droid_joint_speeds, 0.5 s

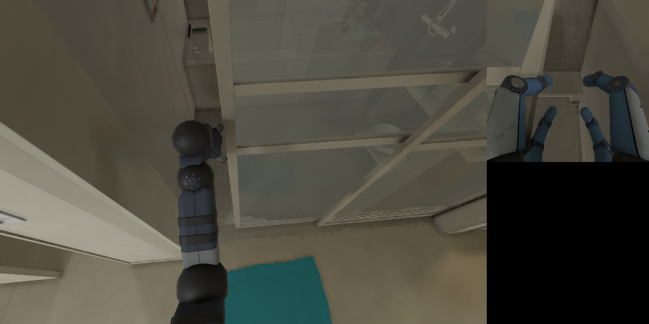R joints -19 48 81 1 -93 -45, 617 208 1010, 55 19 -81, 33 85 42, 70, tips 0 -43 147, 43 0 146, 0 43 146, -41 1 147. Torso joints 590. Base. Camera 268 16 1506, 53 12 -84, 22 -98 0

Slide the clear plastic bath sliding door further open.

[0.31, 0.05, -0.10, 0.02, 0.05, -0.39, 0.54, 0.000, 0.000, 0.000, 0.000, 0.000, 0.000, 0.000, 0.000, 0.000, -0.005, -0.003, -0.002, 0.000, 0.000, 0.000, 0.000]
